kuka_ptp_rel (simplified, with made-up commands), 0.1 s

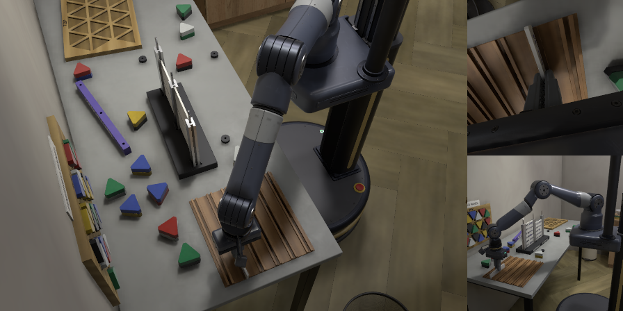R joints -47 80 42 0 59 135, 490 454 33, 0 0 -100, 100 2 0, 4. Torso joints 587. Base. Camera 676 913 1167, -21 -53 -82, -93 38 -1

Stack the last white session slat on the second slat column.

PTP_REL {A1 0.01, A2 -0.63, A3 0.32, A4 0.00, A5 0.30, A6 -0.01}
GRIP(0.0)
